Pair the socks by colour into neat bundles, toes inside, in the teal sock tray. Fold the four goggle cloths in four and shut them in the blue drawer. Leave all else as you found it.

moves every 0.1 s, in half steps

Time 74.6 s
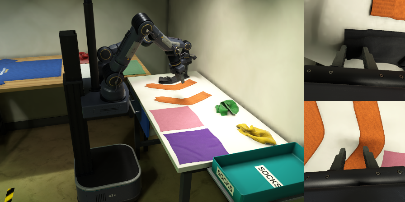C527 R550665649529594518552500414039e490564591 L568691751500600500427500432036e493616735

L498518499
L498516499500500500497
L498512499500500500509
hold
hold
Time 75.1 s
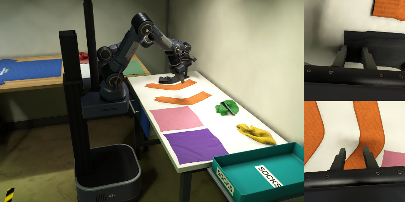C527 R550665649529594518552500414039e490564591 L568694751500600500427500432033e493618735

L496504500
hold
hold
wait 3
L495504497500500500495
L493504496500500500490
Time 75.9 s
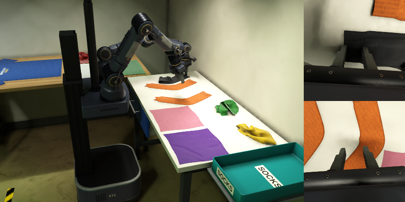C527 R550665649529594518552500414039e490564591 L568694751500600500427500432035e493618735

L491504495
L492504493500500500490
L492504493
L492504493
L491504495
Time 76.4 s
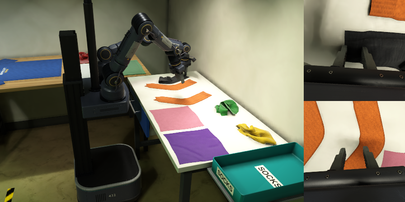C527 R550665649529594518552500414039e490564591 L567694750500600501427501432026e492615736

L491504495500500500490
L491504495500500500490
L492504493499500502490
L492504493
L492504493
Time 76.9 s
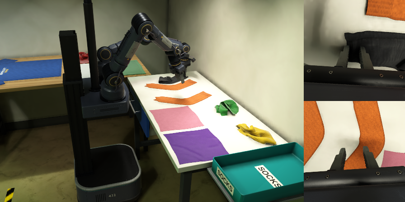C527 R550665649529594518552500414039e490564591 L566694749500600500427500432016e491614736

L493504496500500500492
hold
L496504498500500500497
hold
hold
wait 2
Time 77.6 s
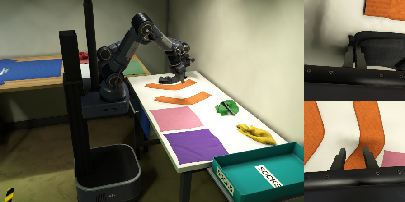C527 R550665649529594518552500414039e490564591 L565694749500600501427501432004e491613736

L496504500500500500490
hold
hold
hold
L495496497
L494486494
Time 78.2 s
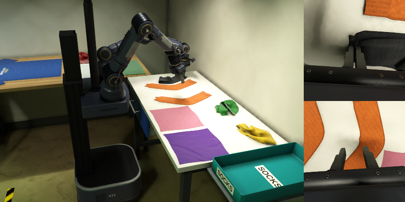C527 R550665649529594518552500414039e490564591 L565694748500600501427501431004e490612736

L490472493501502498500
L487462491502502496500
L484458487505504496500
L483460486506504494500
L481466485507506492500
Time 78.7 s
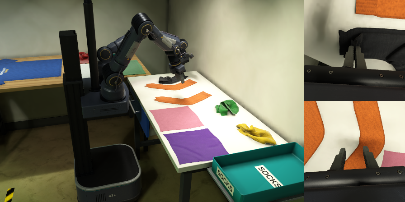C527 R550665649529594518552500414039e490564591 L562685746504600504426505433004e486601737

L479470484507508490500
L479476484507508492500
L483484489506506494500
L491492495
L496496498
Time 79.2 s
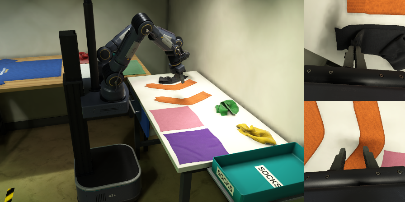C527 R550665649529594518552500414039e490564591 L558680743511599509423514438004e479590736

hold
hold
L492490493503504495500
L484482487507508492500
L476474480509512487500
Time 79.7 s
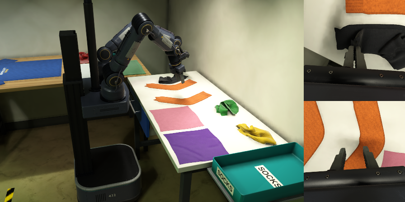C527 R550665649529594518552500414039e490564591 L557678741514598511421518441004e477587735

L470470475511514483500
L465472472512516482500
L463478471512516482500
L459488471513516480500
L457496470511518479500
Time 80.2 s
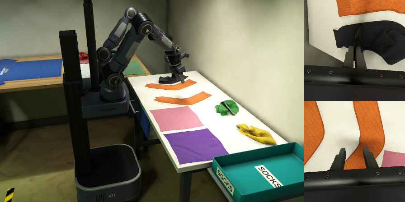C527 R550665649529594518552500414039e490564591 L547672734533593518419538456003e464572731

L458504473509516480500
L459508475509514480500
L461510479508512481500
L470508484506510485500e493482453
L471510487507508488500e501486453
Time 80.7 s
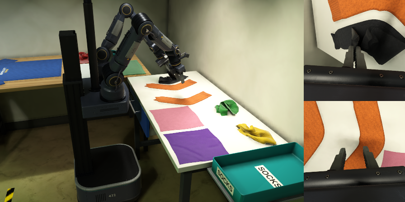C527 R550665649529594518552500414039e490564591 L537674728551583520422555470003e458564720

L471512491505506491500e502492471
L475514491503504490500e502500501
L477516492503504490500e500508530
L480512491503504490500
L475520491505506487500
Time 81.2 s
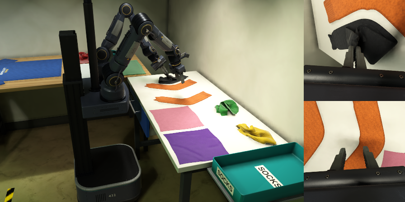C527 R550665649529594518552500414039e491564591 L530679725559578520426563476003e458565722

L473528487504506484500
L476528489503504486500
L483520493503504490500
L491510495501502494500
hold
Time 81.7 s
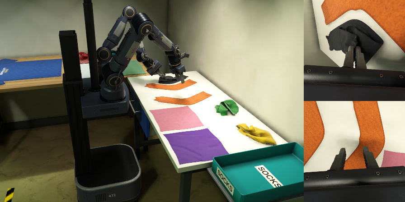C527 R550665649529594518552500414039e490564591 L525685723568571520432571480003e462571732

hold
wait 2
L494498494
L490498490
L486498488
L488500489
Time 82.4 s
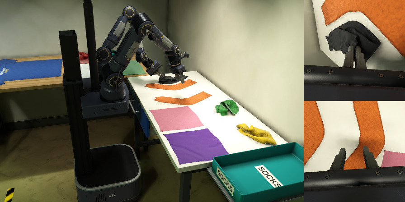C527 R550665649529594518552500414039e490564591 L524685721568571520432571480003e462571731

L492500493
L496498498
hold
hold
L498500499500500500512
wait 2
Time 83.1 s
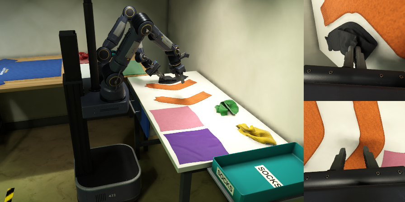C527 R550665649529594518552500414039e490564591 L523685720568571520432571480003e462571731

hold
hold
hold
hold
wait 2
L494498499
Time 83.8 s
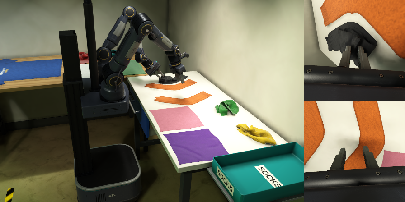C527 R550665649529594518552500414039e490564591 L523685720568571520432571480015e462571731

L490498497
L484500496
L479502493
L479500493
L479500493
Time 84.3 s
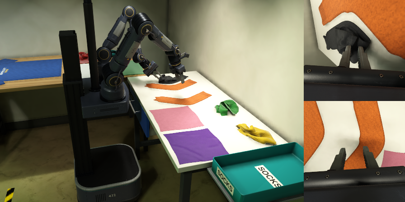C527 R550665649529594518552500414039e490564591 L518685719568571520432571480015e462571731

L479500493
L478498495500500500503
L476498494
L474496493500500500511
L473486495
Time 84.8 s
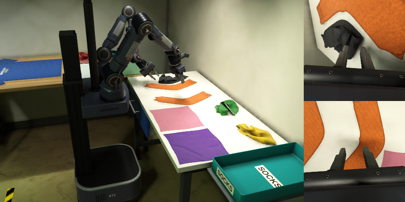C527 R550665649529594518552500414039e490564591 L512685717568571520432571480026e461571732

L472476494500500500504
L478474495
L486480497
L494488499
hold
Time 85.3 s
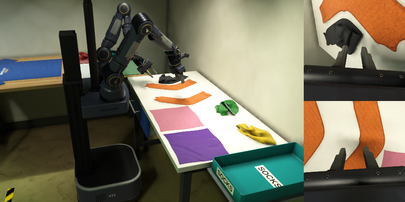C527 R550665649529594518552500414039e491564591 L508680716568571520432571480030e453566731

hold
hold
L511492508500498504500
L527484517499494511503
L543478526496492516500
L553476529493490521500e481474451
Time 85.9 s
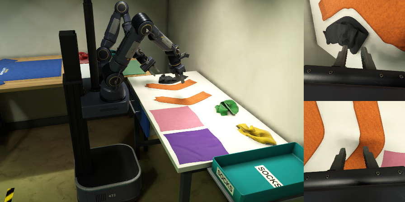C527 R550665649529594518552500414039e491564591 L514677720561576521428565477030e449563728

L550480525492492519500e499478436
L539486516493494512500e514488441
L529494518496492512500e521498461
L529496518497492510500e520506493
L532498520494492511500e518514526
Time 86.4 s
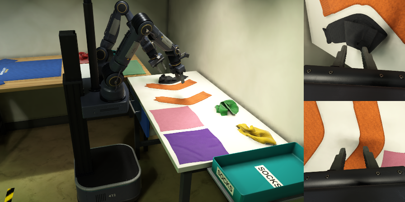C527 R550665649529594518552500414039e491564591 L526674726549585521422553468033e452560716

L544498528491488516500
L555500532489486524500
L560502532486484526500
L562502533484484525500
L565504535485482524500
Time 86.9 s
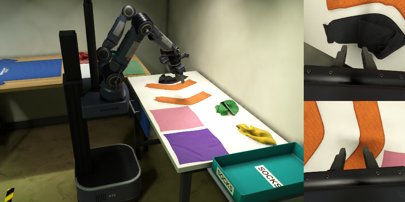C527 R550665649529594518552500414039e490564591 L541674735528595516418532452033e462571731

L566504538486482522500
L566510538486482522500
L568520539487484520500
L564536537489486517500
L558546536489486512500
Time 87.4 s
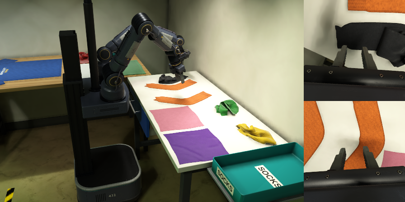C527 R550665649529594518552500414039e490564591 L559680745505600505423507436033e483594735

L545544527491488509500
L530534521494492506500
L515516510
hold
hold
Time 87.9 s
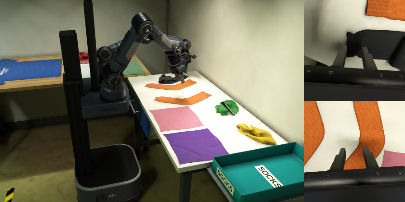C527 R550665649529594518552500414039e490564591 L567688750500600500427500432033e492612734

L498498499
hold
L501502503
L505504507
L508512511500502500500
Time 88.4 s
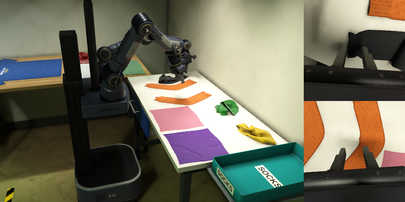C527 R550665649529594518552500414039e490564591 L568689751500600500427500432033e492613734

L509516512
L507520508
L503518504
L498514499
L498514499
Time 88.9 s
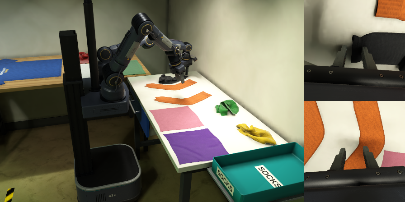C527 R550665649529594518552500414039e490564591 L570694752500600500426500432033e495621733

L498510499
L497508501
hold
hold
L495504497500500500495
L493504496500502500490
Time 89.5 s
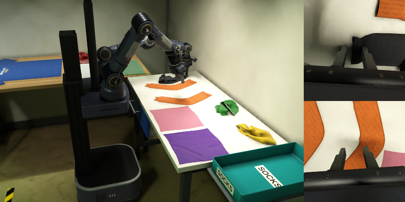C527 R550665649529594518552500414039e490564591 L570695752500600500426500432033e495621733

L491504495
L492504493500500500486
L494504494
L493504496500500500494
L492504493
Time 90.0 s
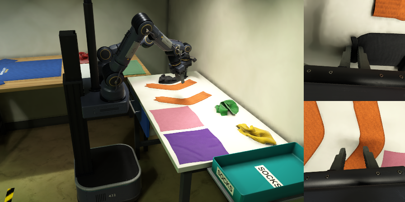C527 R550665649529594518552500414039e490564591 L568695751500600500426500433013e494618734

L492504493500500500496
L492504493
L494504494500500500497
L492504493
L491504495500500500503
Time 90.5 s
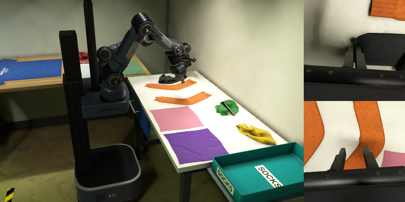C527 R550665649529594518552500414039e490564591 L567695750500600500426500432004e493616734

hold
hold
hold
L496504498500500500495
hold
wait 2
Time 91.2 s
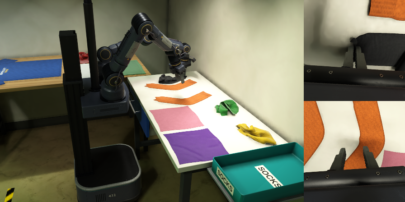C527 R550665649529594518552500414039e490564591 L567695750500600500426500432003e492615734

hold
hold
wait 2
L494494494
L492482493502502501500
L489466492504502497500
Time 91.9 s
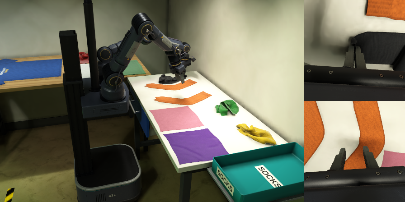C527 R551665649529594518552500414039e490564591 L566693749500600501426501433003e492613734

L484454487503502495500
L482450483506504494500
L479454480507506492500
L476458478507506490500
L475462479508508489500
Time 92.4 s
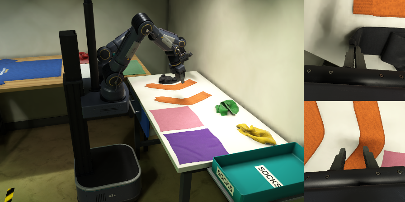C527 R550665649529594518552500414039e490564591 L562682745507600506424510436003e484595734

L474464477511512488500
L470468475511514488500
L467470473510514485500
L466476475510514485500
L463484471509516484500
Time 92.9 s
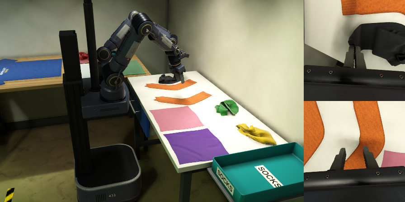C527 R550665649529594518552500414039e490564591 L553673737523596515418528449003e472579731

L461494472509516484500
L461500472509516484500
L460504474509514484500
L460506474509514484500
L461508475507516483500
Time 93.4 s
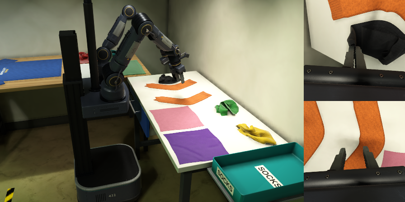C527 R550665649529594518552500414039e490564591 L542674730540590518418544464003e462569726

L461512476507514483500
L462516477506512485500
L473514483506508489500e507486433
L479514489504506493500e514494428
L474530486498504499500e529506400
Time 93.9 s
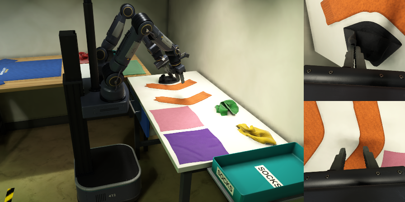C527 R550665649529594518552500414039e491564591 L534679725551584517420554473003e461564710

L475528487498504499500e539522353
L489504494505504491500e529532345
L490498497506504489500e522536380
L493500501505502491500
L496502503
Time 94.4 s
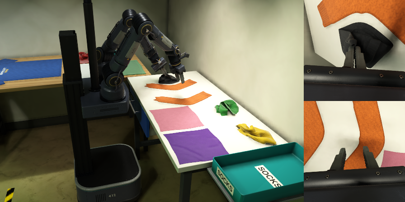C527 R550665649529594518552500414039e490564591 L531682723556581517422559477003e468571677

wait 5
L497500501
hold
L497500501
hold
L497498501498502499500
L497500501
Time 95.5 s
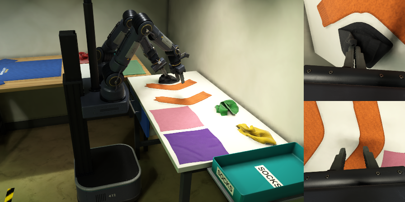C527 R550665649529594518552500414039e490564591 L531682723556581517422559477003e469572677

L496502498
L493504496
L491504495
L489506494
L490506493
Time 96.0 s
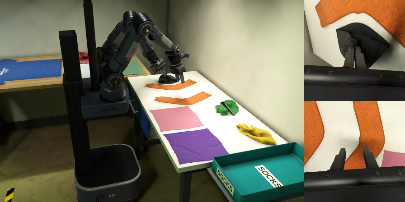C527 R550665649529594518552500414039e491564591 L529683722556581516422559477003e469573675

L492506493
L493506496
L494504499
hold
L498498499
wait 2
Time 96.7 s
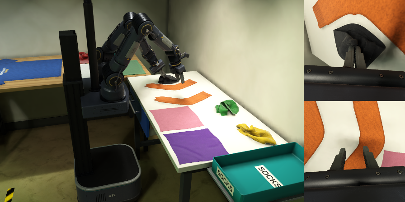C527 R550665649529594518552500414039e491564591 L528685721556581516422559477003e470574672

hold
hold
hold
L498498499
hold
hold
hold
L497498501500500500513
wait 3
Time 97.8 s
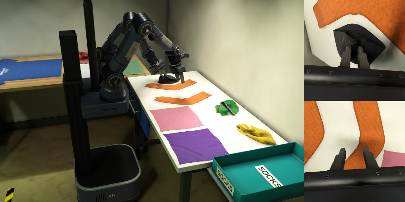C527 R550665649529594518552500414039e491564591 L528685721556581516422558477016e470574672

hold
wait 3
L496500500
L492500498
L486502497
L484502496
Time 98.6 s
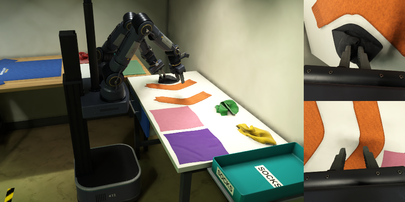C527 R550665649529594518552500414039e491564591 L527685721556581516422559477016e469574671

L482502495
L481500497
L481500497
L482502495
L481502494
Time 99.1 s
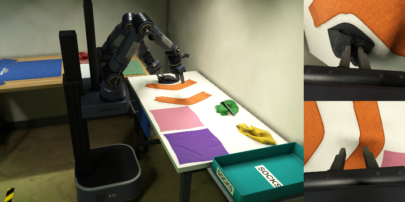C527 R550665649529594518552500414039e491564591 L522686719556581516422559477016e468575668

L478500495
L478500495
L478500495
L478500495
L476498494500500500507
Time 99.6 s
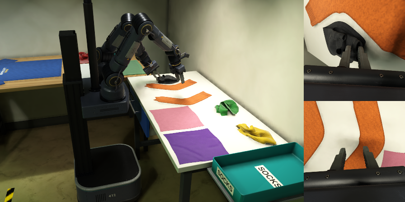C527 R550665649529594518552500414039e491564591 L516686718556581516422559477016e467575665

L474488493e481494485
L472478494500500500512e468482492
L474470497e459468509
L479464500e454458523
L487468500e457462525
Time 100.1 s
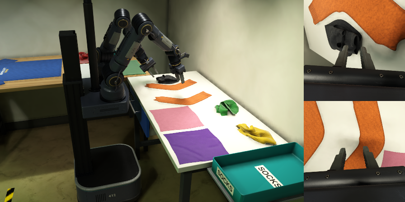C527 R550665649529594518552501414039e490564591 L510679716556581516422559477028e457569665

L493476501e468472521
L497488501e484486512
L497494501500500500503e496496503
hold
hold
